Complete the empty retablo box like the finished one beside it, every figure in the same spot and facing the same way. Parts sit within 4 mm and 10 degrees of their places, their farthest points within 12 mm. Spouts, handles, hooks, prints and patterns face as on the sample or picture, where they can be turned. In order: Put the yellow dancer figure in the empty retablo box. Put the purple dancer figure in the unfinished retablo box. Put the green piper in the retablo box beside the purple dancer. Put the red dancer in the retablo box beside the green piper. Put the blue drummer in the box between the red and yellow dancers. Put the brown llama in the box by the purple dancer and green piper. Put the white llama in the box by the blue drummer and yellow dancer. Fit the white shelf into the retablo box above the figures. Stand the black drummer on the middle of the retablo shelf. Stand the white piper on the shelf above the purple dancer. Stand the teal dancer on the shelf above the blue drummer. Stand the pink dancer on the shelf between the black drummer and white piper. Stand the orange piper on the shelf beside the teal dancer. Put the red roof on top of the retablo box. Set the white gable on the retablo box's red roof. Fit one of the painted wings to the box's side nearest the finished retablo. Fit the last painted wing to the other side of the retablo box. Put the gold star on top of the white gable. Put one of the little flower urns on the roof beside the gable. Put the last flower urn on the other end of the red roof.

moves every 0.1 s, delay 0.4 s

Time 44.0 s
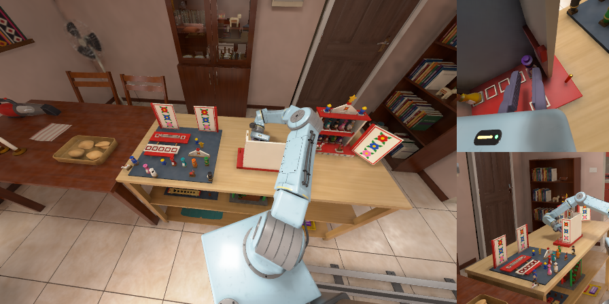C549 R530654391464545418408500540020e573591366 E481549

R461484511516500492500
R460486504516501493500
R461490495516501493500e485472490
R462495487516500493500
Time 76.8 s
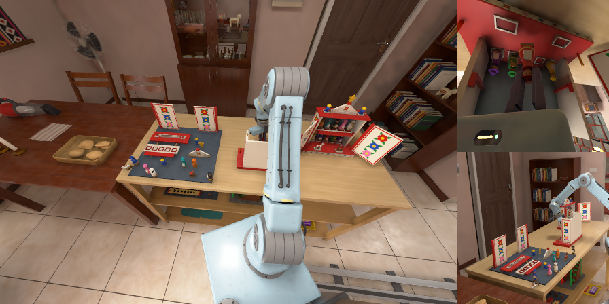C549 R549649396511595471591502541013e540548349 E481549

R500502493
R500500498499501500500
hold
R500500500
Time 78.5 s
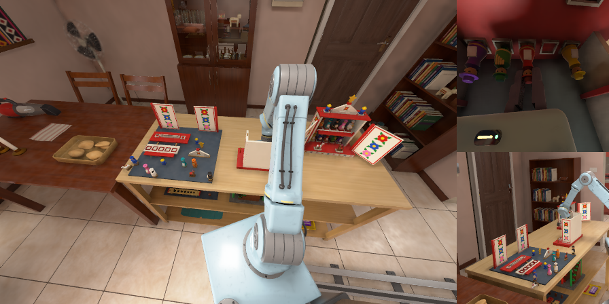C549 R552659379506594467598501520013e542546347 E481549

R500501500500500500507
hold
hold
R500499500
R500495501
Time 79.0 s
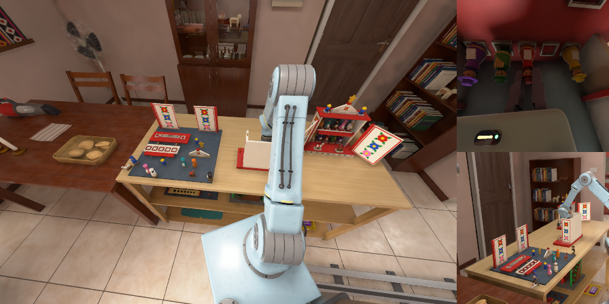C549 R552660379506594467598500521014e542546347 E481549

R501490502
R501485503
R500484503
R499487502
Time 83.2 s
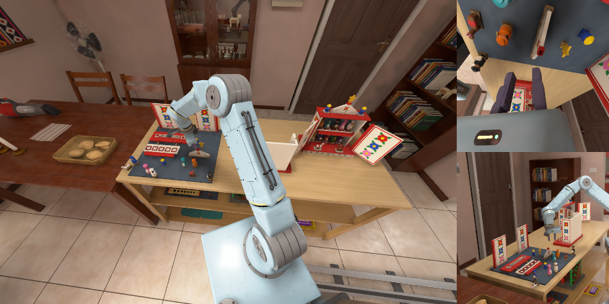C549 R454645388515599504459503591029e500551342 E481549

R486502495501492500500
R487502495501493500500
R483501493500491501500
R477501491500488501500e491506500
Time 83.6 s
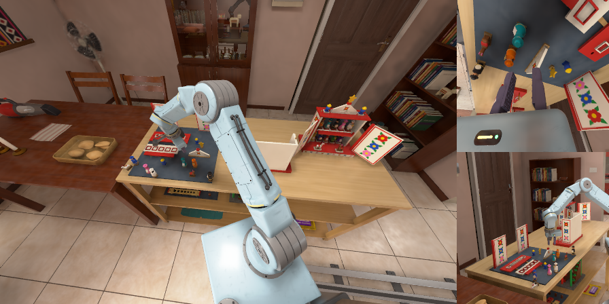C549 R439646382513599508439501579029e492553341 E481549

R471503489501484500500e487509499
R468504487502482500500e483510496
R467503487502482500500e483510495
R467504487502482500500
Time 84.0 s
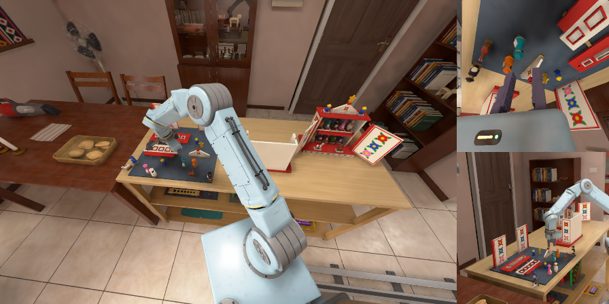C549 R432646379511599511429500570029e489555340 E481549

R468504488502482500500
R468504488502482500500
R469504488502482500500
R474503490501485500500
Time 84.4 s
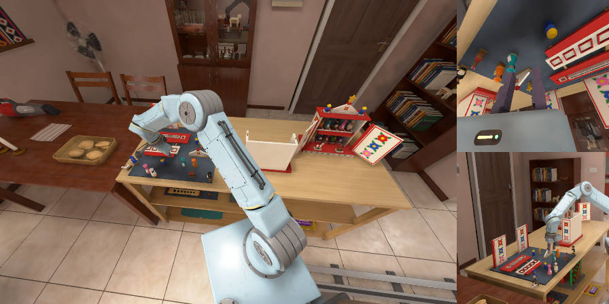C549 R419648374508599515413499549029e482559338 E481549

R480502493501488500500
R484502495501490500500
R487502495501492500500
R486502495501492500500
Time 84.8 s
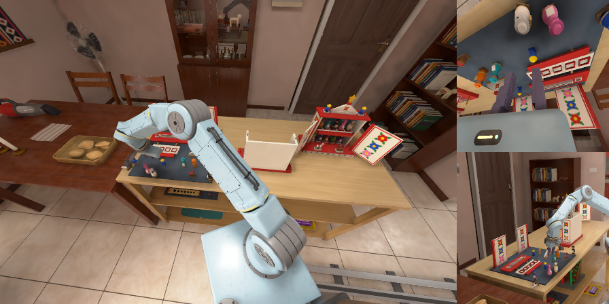C549 R405650368503598519403498524029e474565335 E481549

R481502494502490500500
R475504492502486500500
R470505490502483500500
R467506490502482500500
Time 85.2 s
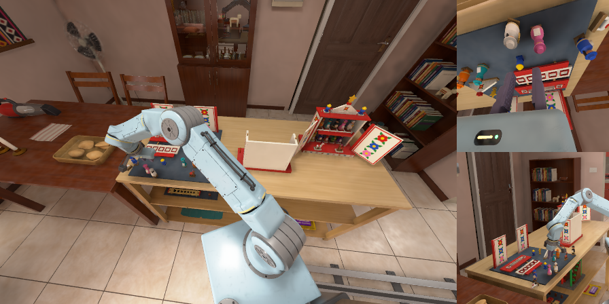C549 R397651365500598521400498508029e469568334 E481549

R465507489502482499500
R468507491502484499500
R471507494502487500500
R479506496502491501500
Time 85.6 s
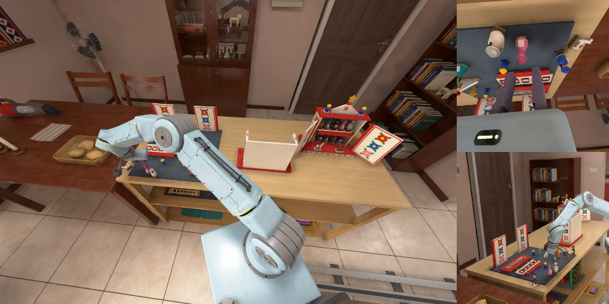C549 R387652362495597523401498487029e463574331 E481549

R488504498501494501500
R494501499
hold
hold
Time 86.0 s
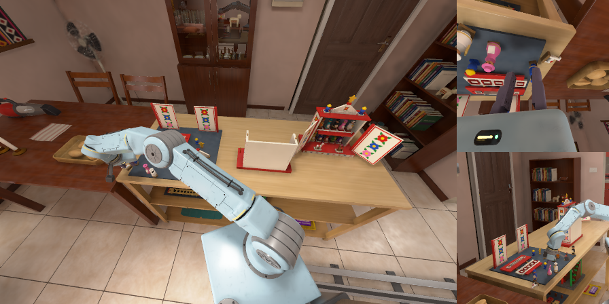C549 R373655358491597524407500464029e454585326 E481549

hold
hold
hold
hold
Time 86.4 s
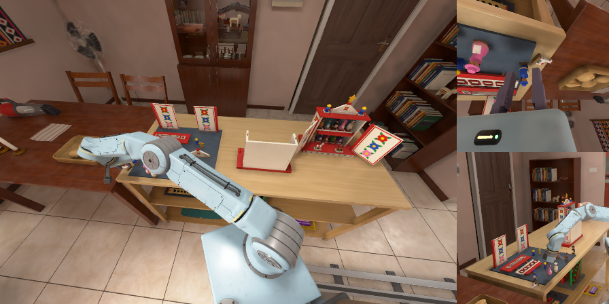C549 R369656357489596524409500459029e452589325 E481549

hold
R500501503502500500500
R499501506503501501500
R499501510506502502500e502501503
R499501514509503503500e503499502
R499501519512504505500
R499500523514505506500
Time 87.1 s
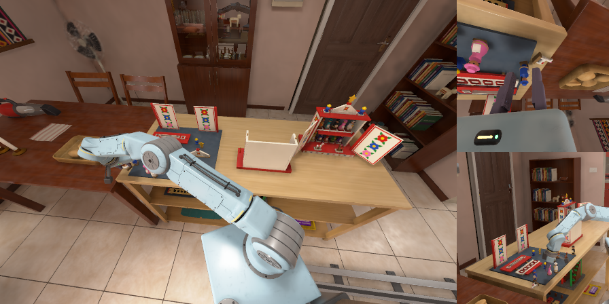C549 R369656358488596526409500459029e452589325 E481549

R499501524514505506500
R499502523514505505500
R499503519512504504500
R499505516510503504500
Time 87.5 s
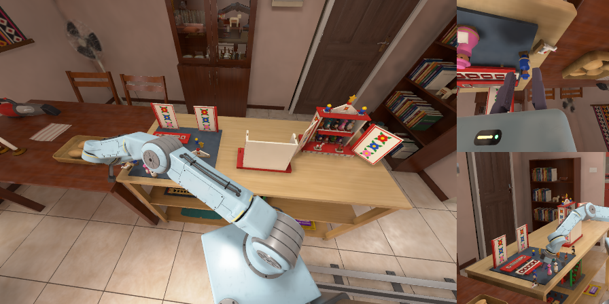C549 R369657365484590540407500464029e453588325 E481549

R499508512506502502500
R499511508
R500511505501500500500
R502508504
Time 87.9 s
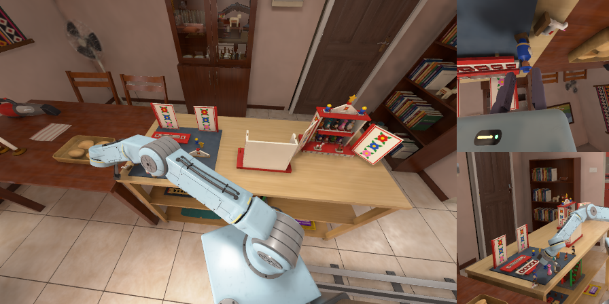C549 R368658375481579558405499470029e451589323 E481549

hold
hold
hold
R500500500500500500471
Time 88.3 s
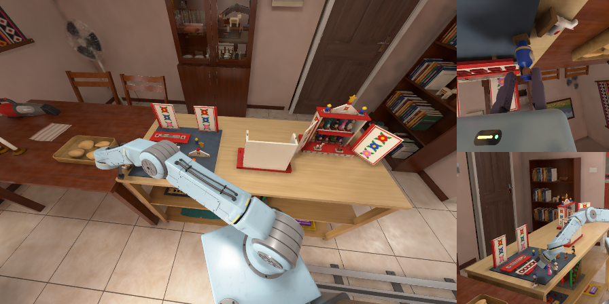C549 R368662378481577561404499471029e450593323 E481549

hold
hold
hold
hold
hold
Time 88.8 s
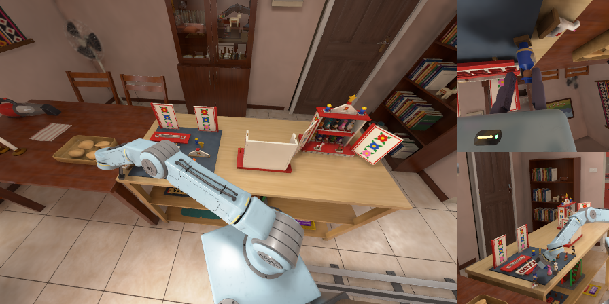C549 R368663378481577561404499471028e450593324 E481549

R500499500
R500496500
R500492500
R500488500
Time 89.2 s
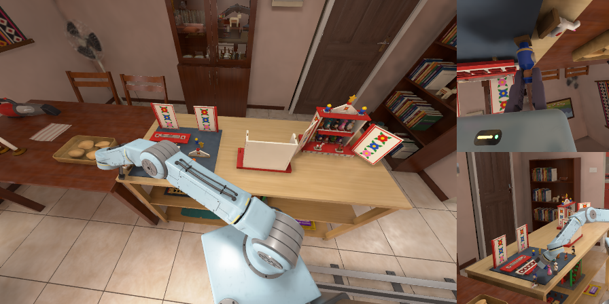C549 R368663378481577561404499471013e450593324 E481549

R500487500
R500489500
R500494500
hold
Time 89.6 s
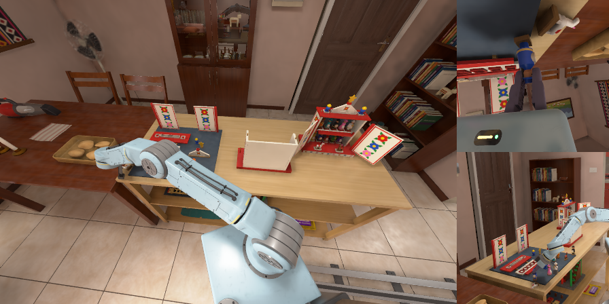C549 R368661378481577561404499471013e450592323 E481549

hold
hold
R503496500500502500500
R508492501500504500500
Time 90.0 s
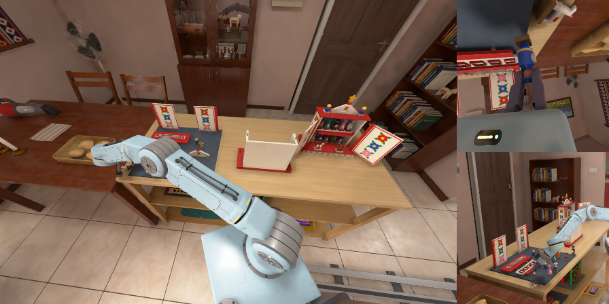C549 R368657378481577561404499471013e451589323 E481549

R517487501500507500500
R527485501500509500500
R538484501500511500500
R546486502499513500500
R550488501499514500500e522465502
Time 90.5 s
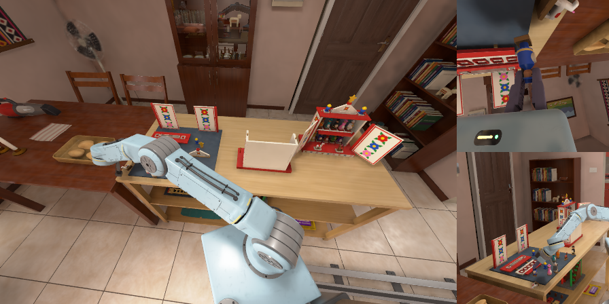C549 R370655378483577562403499474013e452587323 E481549

R552490500500515499500e522468501
R553490500500515499500
R551490500499515500500
R552489500499516500500
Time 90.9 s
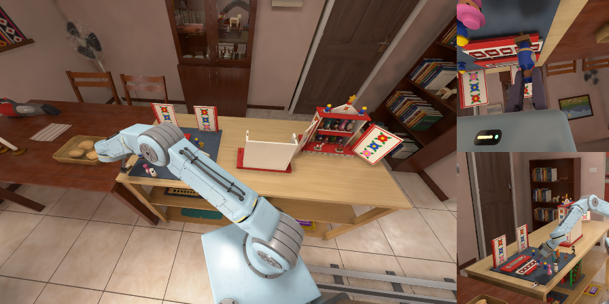C549 R385648379493577564401499490013e458573323 E481549

R552489500500517500500
R552490500500517499500
R552492500499517499500
R552494500499518500500
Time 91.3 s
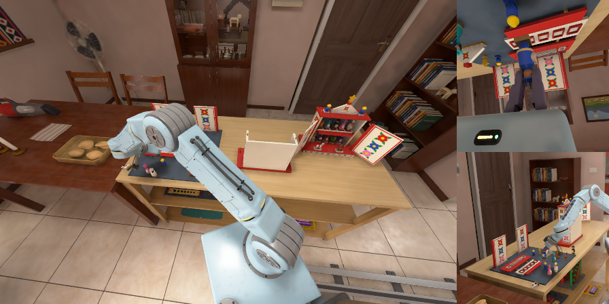C549 R408644379507577564401499512013e468559322 E481549

R553495500500518500500
R553498499500518500500e520487503
R551503499499517500500
R550509499499517499500
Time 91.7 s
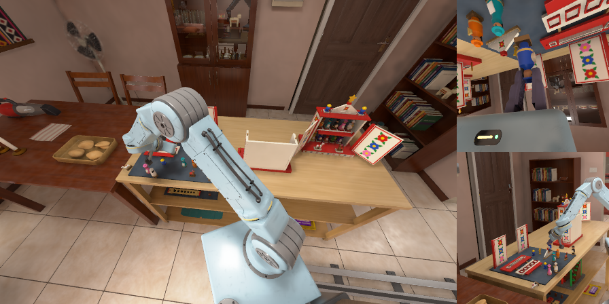C549 R431639380523577559407499537013e477549321 E481549

R548513499500518499500
R546518499500518500500
R545523499499517500500
R543525499499517500500
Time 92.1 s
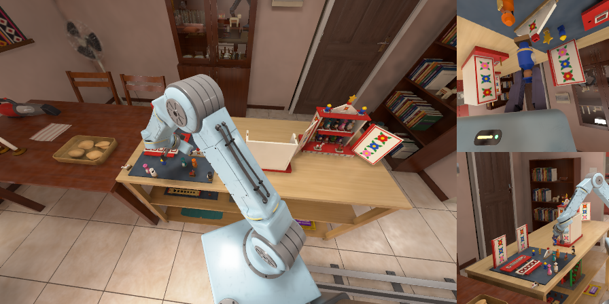C549 R454639380538577551420499560013e485543322 E481549

R540525498500516500500
R534522497500513500500
R527518496500510500500e506507514
R518515495500506500500
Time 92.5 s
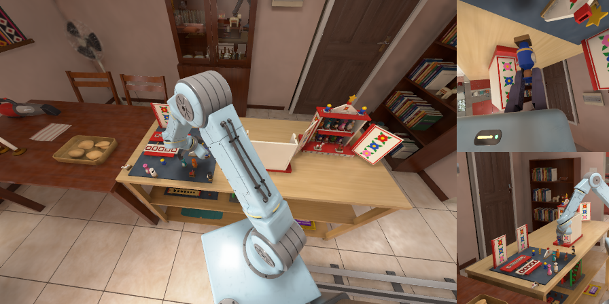C549 R475646379550577539439500579013e489544326 E481549

R511514494500503500500
R505512496
R502510498
R500507499
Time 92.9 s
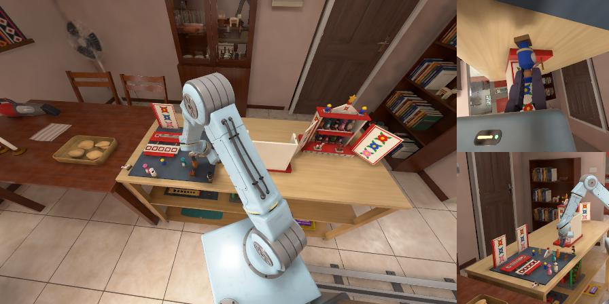C549 R490656378557577528457500590013e491547333 E481549

hold
hold
hold
hold
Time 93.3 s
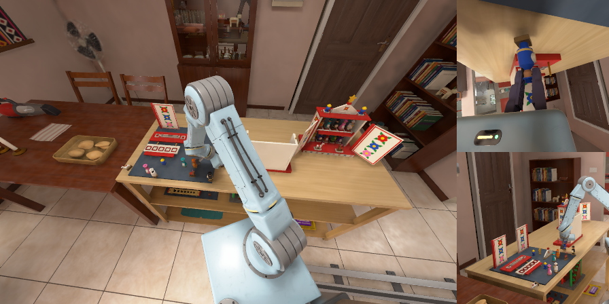C549 R494662377558577526459500591013e490550335 E481549

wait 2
R500503501500501500500
R500507501
R500507500
R499505500
hold
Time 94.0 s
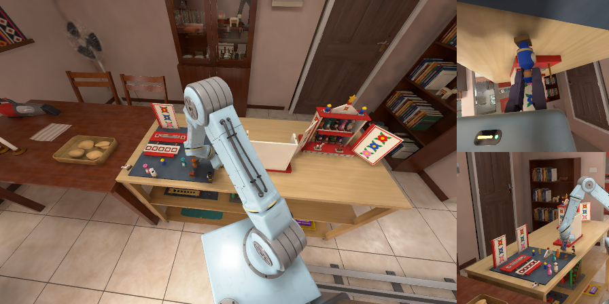C549 R493662377558577526459500591013e489550335 E481549

R500503500
hold
hold
R500502500500500500510
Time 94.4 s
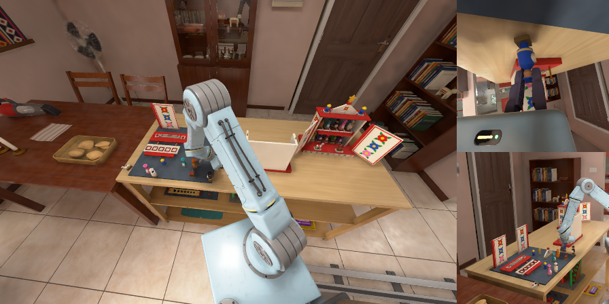C549 R493664377559577526460500592013e488552337 E481549

R500501500500500500507
R499497500500500501500
R498493500
R496488500
R494485499
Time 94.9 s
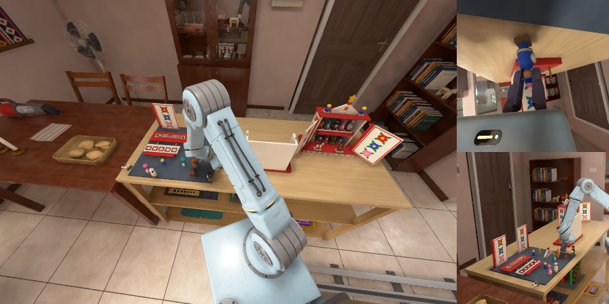C549 R493664377559576526460500592020e488552336 E481549

R495486498
R497490499
R498495500
hold
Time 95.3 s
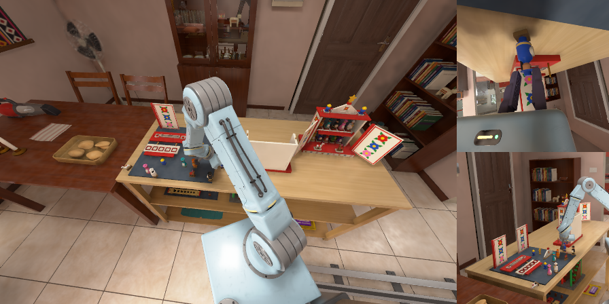C549 R492661377558577526460500592020e489550335 E481549

hold
hold
R501499501500501501500
R501497502500503502500
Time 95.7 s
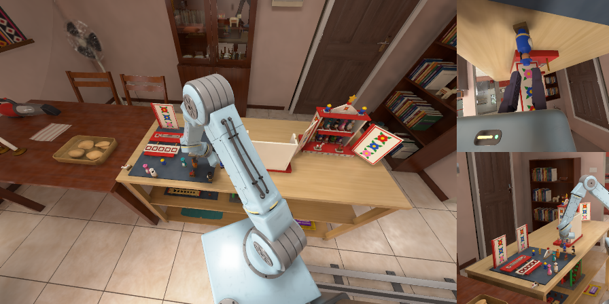C549 R491657376558577526460500591020e490548333 E481549

R501495504499506504500
R501493505499509506500
R501493504499511508500
R501493503500511508500
R501494502500509507500
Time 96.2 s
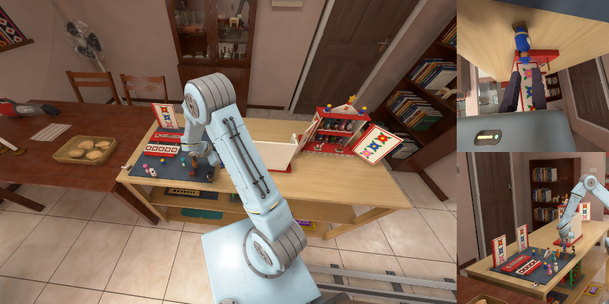C549 R491656377557578524463499593020e491547333 E481549

R501495501500508506509
R502496501500510507500
R502496501500512508500
R502497500500513509500
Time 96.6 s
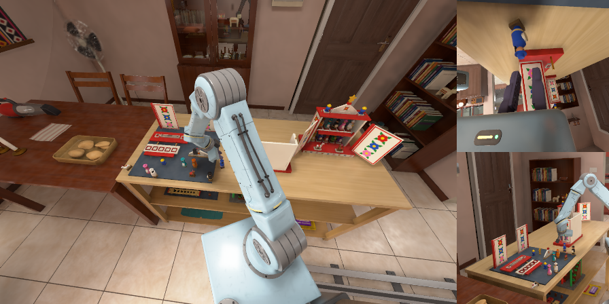C549 R491653378551585515478497597020e497545334 E481549

R501498500500513509500
R502500500501512509500
R502501500501512508500e516497504
R502501500501513508500
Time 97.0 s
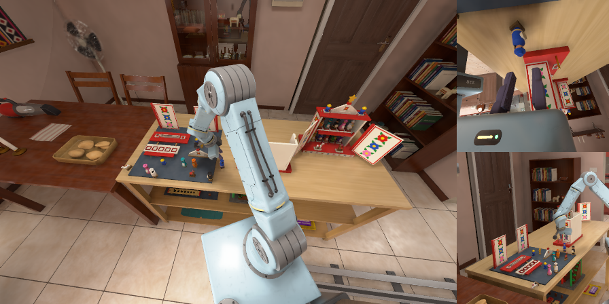C549 R492651379543590507495495600029e502543335 E481549

R502502501502514509500
R502503500502514509500
R502503500502513508500
R501503500502511507500
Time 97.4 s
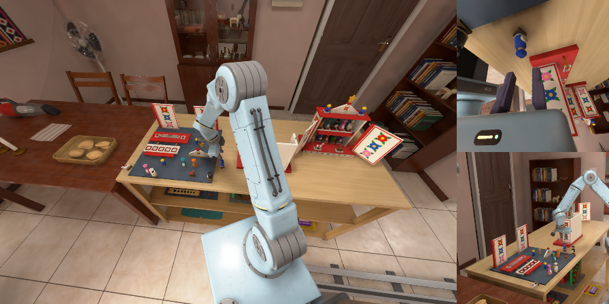C549 R492651379532595500515495599029e508541336 E481549

R501503500502511507500
R502504500502512507500
R502505501503514508500
R502505500503514508500
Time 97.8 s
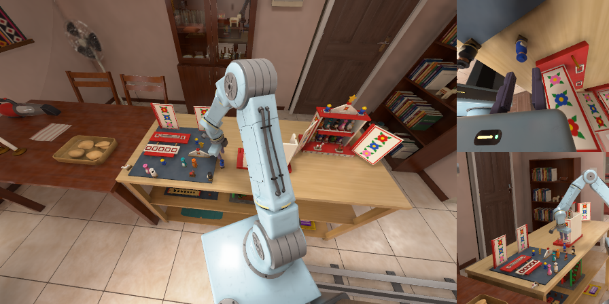C549 R493652379520598498535495593029e513540337 E481549

R502505500503513507500
R502504501503511506500e501498498
R501504500502510505500e496498497
R500504501502509505500e496499498
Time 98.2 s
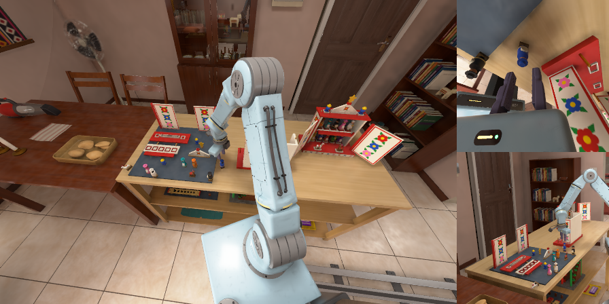C549 R494654379508600499554497584029e517539337 E481549

R500505502503509505500e496501499
R499505502502506503500e496502500
R498505503501504502500e496503502
Re496502502
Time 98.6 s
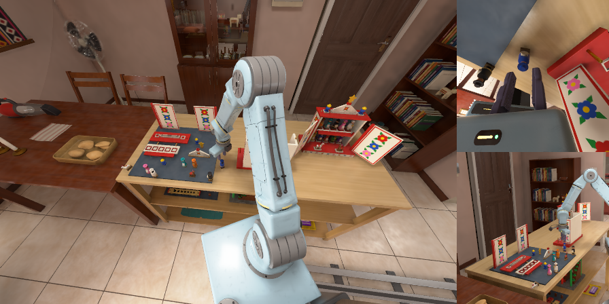C549 R494656379499600502568499574029e518539337 E481549

R500501501
hold
hold
hold
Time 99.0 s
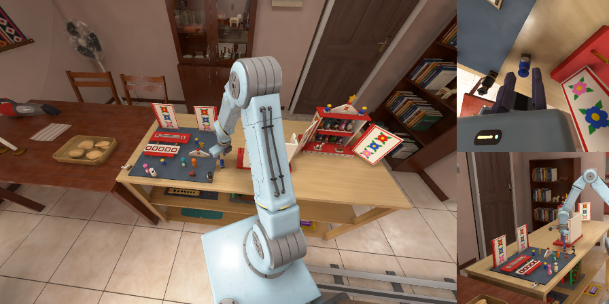C549 R494658380495600505574501567029e516539337 E481549

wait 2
R500500499499500499500
R500501499497500497500
R499501498495499495500
R500501496493499493500
R500501494491499491500
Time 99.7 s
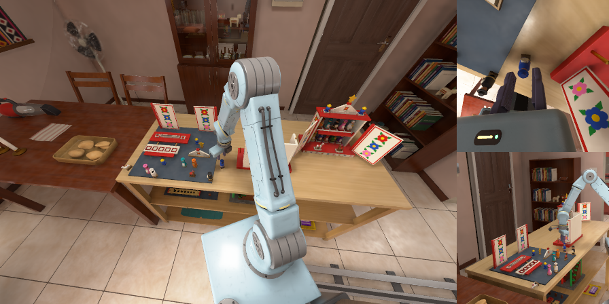C549 R494658380495600504574500567029e516540337 E481549

R500502494489499490500
R500502494489499489500
R500502494490499490500
R500504495492499492500
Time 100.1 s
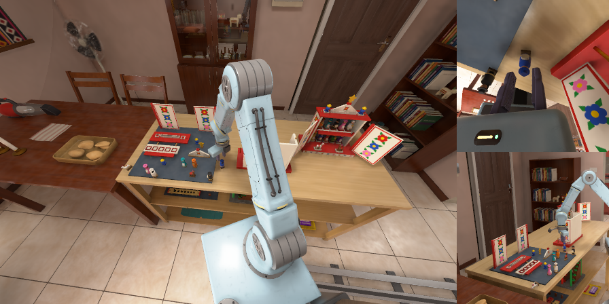C549 R494659379504600496573500568029e512541337 E481549

R501506497494500494500
R501509497496500496500
R501511497
R500511497
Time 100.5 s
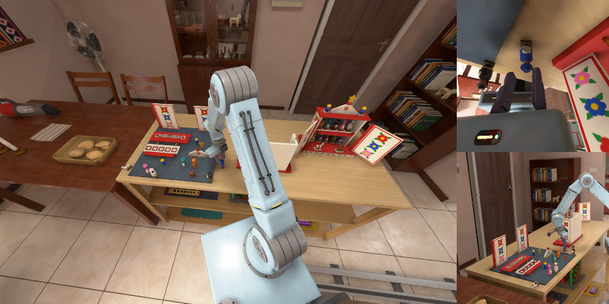C549 R494660376519596481572500570029e505546340 E481549

R499508497
R499504499
hold
R500501500500500500471
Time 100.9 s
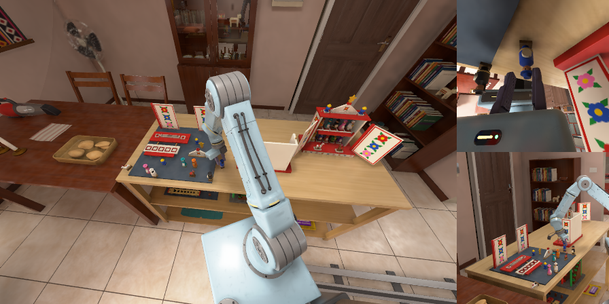C549 R494664375524594476572499570029e501550342 E481549

hold
hold
hold
hold
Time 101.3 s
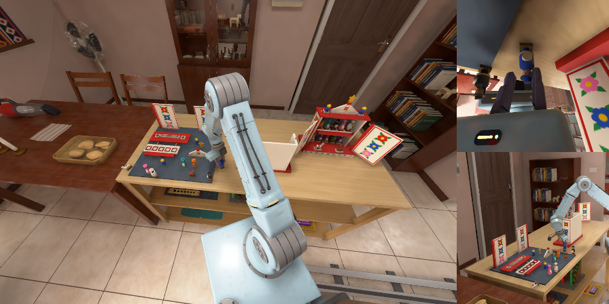C549 R494665375524594476572499570029e500551343 E481549

hold
hold
R501498500
R501495500
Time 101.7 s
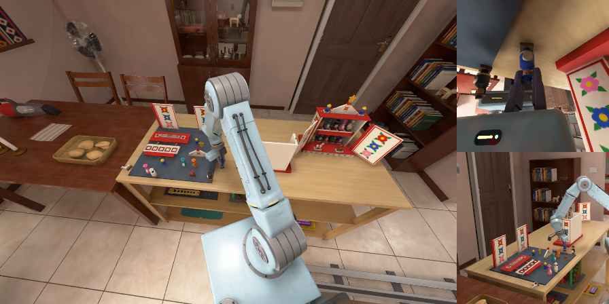C549 R494665374524594476572500570013e500551343 E481549

R500490500
R499487501
R500488501
R500492500
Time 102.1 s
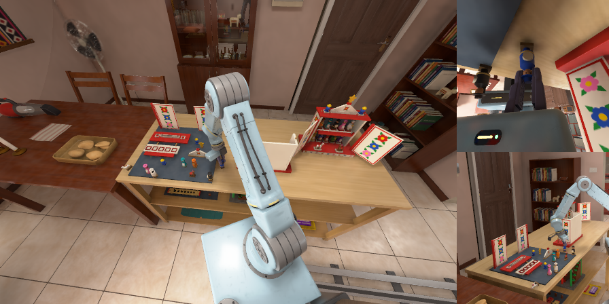C549 R494665374524594476572499570013e501550342 E481549

R500496500
hold
hold
R502497504
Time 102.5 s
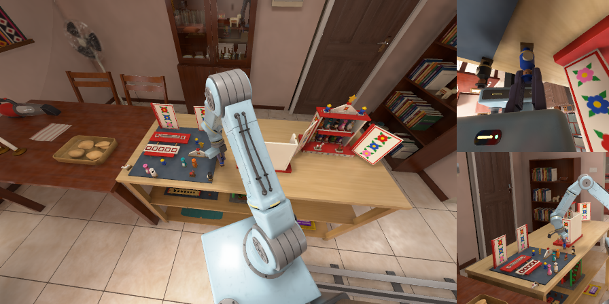C549 R494660375524594476572499570013e501548340 E481549

R505494509499501500500
R511489517499503500500
R516484525500504500500
R522479531500505500500
